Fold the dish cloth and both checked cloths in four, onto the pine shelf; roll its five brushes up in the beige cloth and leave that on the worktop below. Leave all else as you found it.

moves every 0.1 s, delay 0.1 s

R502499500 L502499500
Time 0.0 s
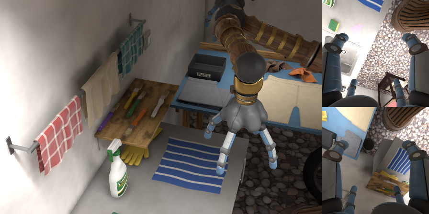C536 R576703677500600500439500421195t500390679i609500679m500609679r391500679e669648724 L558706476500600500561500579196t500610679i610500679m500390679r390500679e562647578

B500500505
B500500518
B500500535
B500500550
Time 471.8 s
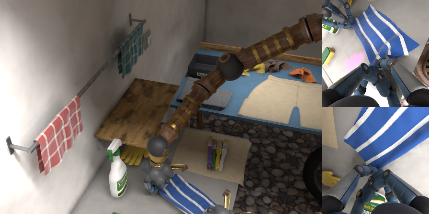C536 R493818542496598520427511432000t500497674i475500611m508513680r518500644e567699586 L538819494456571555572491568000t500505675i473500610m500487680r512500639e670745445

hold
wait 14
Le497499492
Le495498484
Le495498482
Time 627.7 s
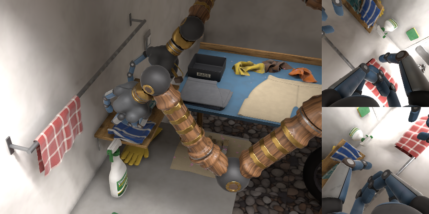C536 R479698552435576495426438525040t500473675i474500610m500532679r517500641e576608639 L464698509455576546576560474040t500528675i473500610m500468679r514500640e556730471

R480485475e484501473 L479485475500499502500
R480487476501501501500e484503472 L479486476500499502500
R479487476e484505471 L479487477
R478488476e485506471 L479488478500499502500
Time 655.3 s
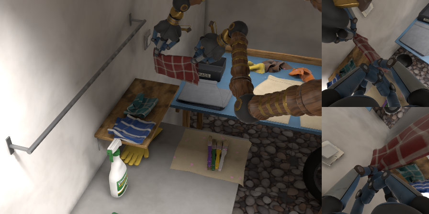C536 R496735686462592512465498406000t500496674i474500609m499516680r516500640e622635682 L540736668441569541547488587000t500504675i473500610m501486679r515500640e580714538

R501509507502498499500 L502509511502499499500
R501507506 L502507509
R502504504 L502504505
hold
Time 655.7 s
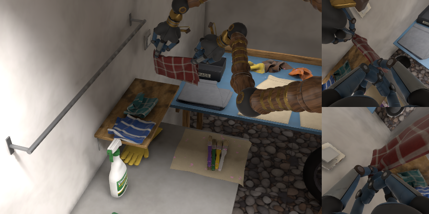C536 R496740690463592513468500405000t500496674i474500609m499516680r516500640e620638682 L540740674441569542545485588000t500504675i473500610m501486679r515500640e582710542

hold
L501498497
hold
hold
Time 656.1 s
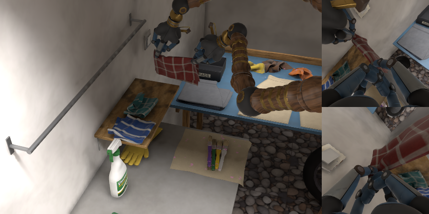C536 R496740691463592513467500405000t500496674i474500609m499516680r516500640e621638682 L540740675441569542545485588000t500504675i473500610m501486679r515500640e582710542

R500498498
R500498497 L501498498
hold
hold
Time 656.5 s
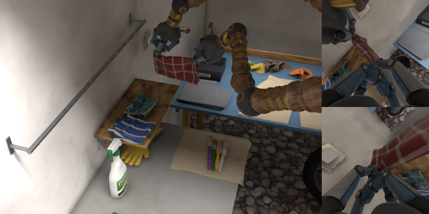C536 R496740691463592513467500405000t500496674i474500609m499516680r516500640e621638682 L540740675441569542545485588000t500504675i473500610m501486679r515500640e582710542

hold
L501499498
hold
hold
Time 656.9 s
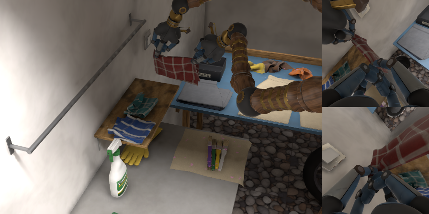C536 R496740690463592513467500405000t500496674i474500609m499516680r516500640e621638682 L540740675441569542545485588000t500504675i473500610m501486679r515500640e582710542

hold
R500502498 L500502497
R499506497 L500506497
R499508496 L499508496
R498508496 L499508496
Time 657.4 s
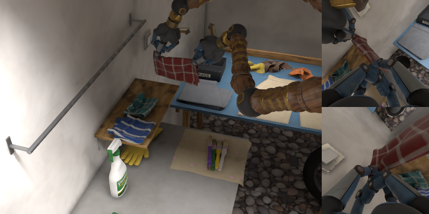C536 R495742690463592513467500405000t500496674i474500609m499516680r516500640e620640681 L540742674442569542545485588000t500504675i473500610m501486679r515500640e582711541

R497508495 L498508495
R497509494 L497508494
R497508493e489507495 L497508493
R497506493 L497507492
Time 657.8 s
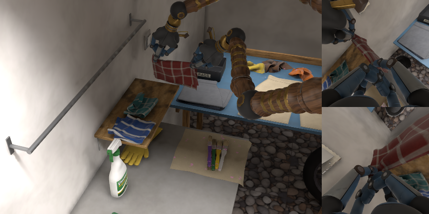C536 R494746689463592513467500405000t500496674i474500609m499516680r516500640e618643681 L539746673441569542545485588000t500504675i473500610m501486679r515500640e582713540

R495504492 L495505491
R494504490501500500500 L494503490
R493502488 L493502488500501500500
R493501486501501500500 L492503485
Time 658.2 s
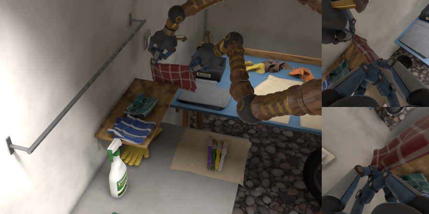C536 R491749686463592513468501405000t500496674i474500609m499516680r516500640e614644679 L536749670441569542545485588000t500504675i473500610m501486679r515500640e582716536

R492501485 L491502484
R491501484501501500500 L491502483e493506488
R491501484 L491502483501501500500e492506487
R491502483501501500500 L491502483
